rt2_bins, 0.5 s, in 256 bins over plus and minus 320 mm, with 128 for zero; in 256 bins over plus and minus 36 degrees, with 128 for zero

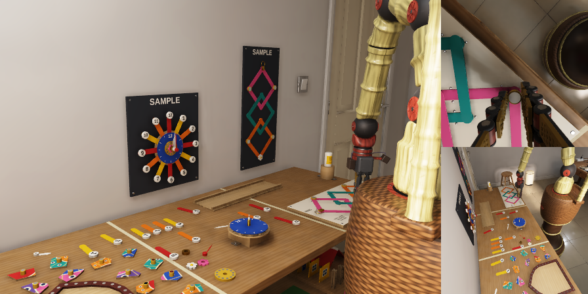R 387 -299 49, 1 0 -100, -77 64 -1, 20. Base. Camera -316 890 527, 77 -61 -21, -62 -78 1

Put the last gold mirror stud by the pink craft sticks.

0 128 128 123 128 128 128 221 128 128 128
